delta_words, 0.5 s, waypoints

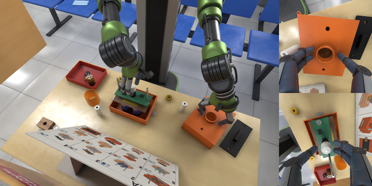R -36 543 407, -3 100 -5, -53 -6 -85, 39, tips 0 -29 145, 12 28 147, -12 28 146. L 277 618 311, -1 100 1, 73 1 -69, 62, tips 0 41 146, 12 -39 147, -12 -39 147. Base. Camera 693, -1 82 57, 100 2 0

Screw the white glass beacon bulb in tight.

R near 1 cw 1 close 24t500510500i500489500m500489501 L right 0 close 1i500500500m500500500 B500500500
